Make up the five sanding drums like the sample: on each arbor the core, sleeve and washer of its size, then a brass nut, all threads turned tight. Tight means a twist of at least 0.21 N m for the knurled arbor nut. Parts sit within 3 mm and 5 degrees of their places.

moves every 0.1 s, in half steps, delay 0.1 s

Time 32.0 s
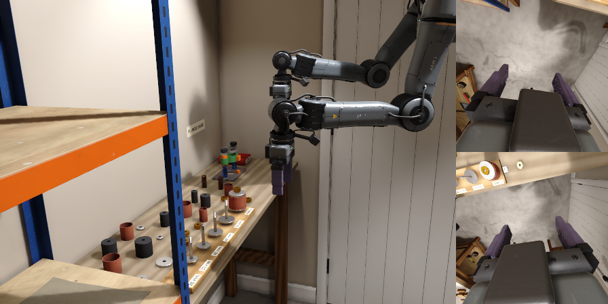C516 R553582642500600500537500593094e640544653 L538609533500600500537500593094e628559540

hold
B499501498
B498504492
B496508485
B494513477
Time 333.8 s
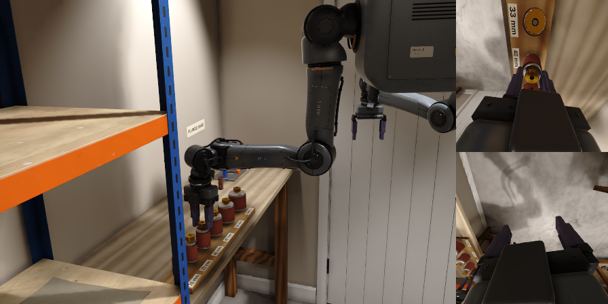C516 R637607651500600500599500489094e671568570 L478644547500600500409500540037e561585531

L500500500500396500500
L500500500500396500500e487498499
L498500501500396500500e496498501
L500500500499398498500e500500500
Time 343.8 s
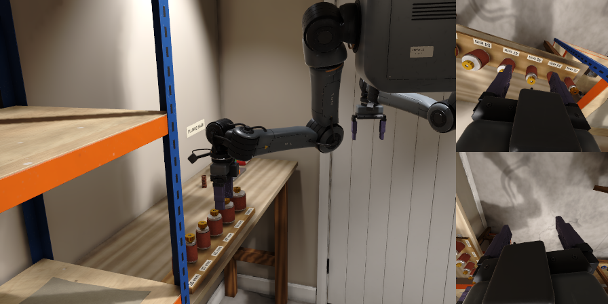C516 R637607651500600500599500489094e671568570 L496624545500600500473500404080e574579566

done
